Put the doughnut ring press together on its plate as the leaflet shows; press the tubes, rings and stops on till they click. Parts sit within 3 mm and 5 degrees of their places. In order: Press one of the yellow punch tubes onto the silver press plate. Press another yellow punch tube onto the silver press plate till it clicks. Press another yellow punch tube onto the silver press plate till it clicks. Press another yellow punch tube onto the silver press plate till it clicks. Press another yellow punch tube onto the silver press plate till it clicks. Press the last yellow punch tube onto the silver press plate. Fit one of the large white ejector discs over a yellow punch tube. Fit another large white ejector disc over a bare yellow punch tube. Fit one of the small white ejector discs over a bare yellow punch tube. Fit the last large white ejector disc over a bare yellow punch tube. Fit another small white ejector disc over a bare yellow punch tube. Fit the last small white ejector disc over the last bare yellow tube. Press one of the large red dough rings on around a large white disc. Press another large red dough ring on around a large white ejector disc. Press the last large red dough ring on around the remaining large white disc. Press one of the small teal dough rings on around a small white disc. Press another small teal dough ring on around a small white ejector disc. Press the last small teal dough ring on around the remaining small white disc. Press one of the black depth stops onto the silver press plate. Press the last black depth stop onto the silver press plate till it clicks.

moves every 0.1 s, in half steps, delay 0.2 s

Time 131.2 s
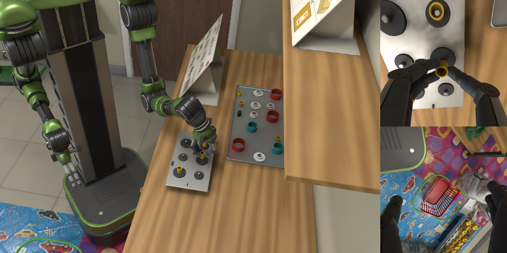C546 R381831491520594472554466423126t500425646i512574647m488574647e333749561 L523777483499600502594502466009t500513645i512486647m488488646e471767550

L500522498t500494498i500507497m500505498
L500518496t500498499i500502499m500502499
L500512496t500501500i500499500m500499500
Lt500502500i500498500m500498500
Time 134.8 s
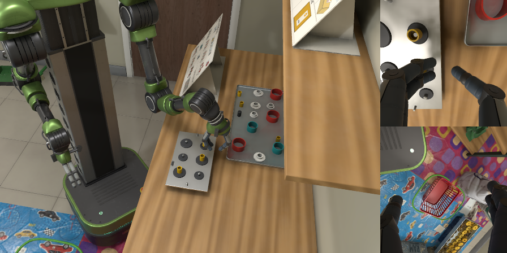C546 R381831491520594472554466423126t500425646i512574647m488574647e333749561 L539773490500600500597500475024t500521646i512480646m488480646e477765549

L627506553502478498500
L627508553502478498500
L627514553500478498500
L629518553500478498500
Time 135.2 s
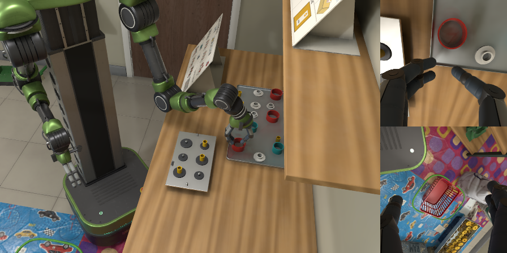C546 R381831491520594472554466423126t500425646i512574647m488574647e333749561 L561773499500600500599500488024t500521646i512480646m488480646e488762548

L627524553500478500500
L627526553500478500500
L623530551500478498500
L617530548502480498500
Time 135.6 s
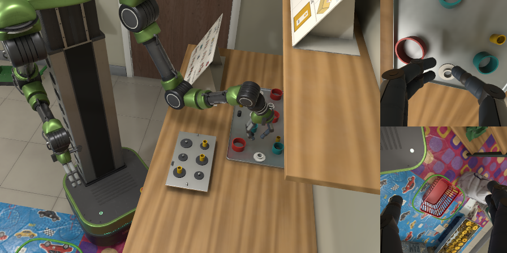C546 R381831491520594472554466423126t500425646i512574647m488574647e333749561 L584776509500600500600500501024t500521646i512480646m488480646e499757548

L593532537502484498500
L566528526502488498500
L536522512
hold
